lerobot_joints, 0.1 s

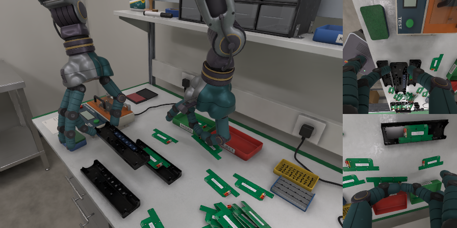R joints -1 62 -48 97 71 30 -123, 675 -486 83, 19 5 -98, 76 62 18, 0, tips 0 -13 208, 37 138 225, 0 14 211, -37 139 225. L joints -30 74 -23 77 26 46 136, 681 -150 116, -18 -21 -96, 69 -72 3, 53, tips 0 39 231, 37 -124 232, 0 -43 234, -37 -125 232. Torso joints 231. Camera 63 -379 524, 86 0 -50, 2 -100 3
{"right_j1.pos": -1.3, "right_j2.pos": 62.2, "right_j3.pos": -47.9, "right_j4.pos": 97.1, "right_j5.pos": 71.0, "right_j6.pos": 30.4, "right_j7.pos": -123.4, "right_grip.pos": 0, "right_thumb_x.pos": 0.0, "right_thumb_y.pos": -12.6, "right_thumb_z.pos": 207.5, "right_index_x.pos": 36.8, "right_index_y.pos": 138.4, "right_index_z.pos": 225.4, "right_middle_x.pos": 0.0, "right_middle_y.pos": 13.7, "right_middle_z.pos": 210.9, "right_ring_x.pos": -36.8, "right_ring_y.pos": 139.1, "right_ring_z.pos": 224.7, "left_j1.pos": -30.1, "left_j2.pos": 74.3, "left_j3.pos": -22.9, "left_j4.pos": 76.8, "left_j5.pos": 26.1, "left_j6.pos": 46.2, "left_j7.pos": 135.7, "left_grip.pos": 26, "left_thumb_x.pos": 0.0, "left_thumb_y.pos": 38.9, "left_thumb_z.pos": 231.0, "left_index_x.pos": 36.8, "left_index_y.pos": -123.9, "left_index_z.pos": 232.0, "left_middle_x.pos": 0.0, "left_middle_y.pos": -42.6, "left_middle_z.pos": 233.8, "left_ring_x.pos": -36.8, "left_ring_y.pos": -124.8, "left_ring_z.pos": 231.8, "t1.pos": 231.4}

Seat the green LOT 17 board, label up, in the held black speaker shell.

{"right_j1.pos": -2.1, "right_j2.pos": 61.9, "right_j3.pos": -48.4, "right_j4.pos": 97.8, "right_j5.pos": 71.4, "right_j6.pos": 30.2, "right_j7.pos": -121.6, "right_grip.pos": 0, "right_thumb_x.pos": 0.0, "right_thumb_y.pos": -0.6, "right_thumb_z.pos": 199.5, "right_index_x.pos": 36.9, "right_index_y.pos": 134.4, "right_index_z.pos": 227.4, "right_middle_x.pos": 0.0, "right_middle_y.pos": -5.3, "right_middle_z.pos": 199.9, "right_ring_x.pos": -36.9, "right_ring_y.pos": 135.1, "right_ring_z.pos": 226.7, "left_j1.pos": -27.0, "left_j2.pos": 73.3, "left_j3.pos": -18.5, "left_j4.pos": 76.6, "left_j5.pos": 21.0, "left_j6.pos": 45.8, "left_j7.pos": 138.5, "left_grip.pos": 19, "left_thumb_x.pos": 0.0, "left_thumb_y.pos": 14.8, "left_thumb_z.pos": 222.9, "left_index_x.pos": 36.9, "left_index_y.pos": -124.0, "left_index_z.pos": 231.9, "left_middle_x.pos": 0.0, "left_middle_y.pos": -2.1, "left_middle_z.pos": 220.5, "left_ring_x.pos": -36.9, "left_ring_y.pos": -124.4, "left_ring_z.pos": 232.0, "t1.pos": 230.3}
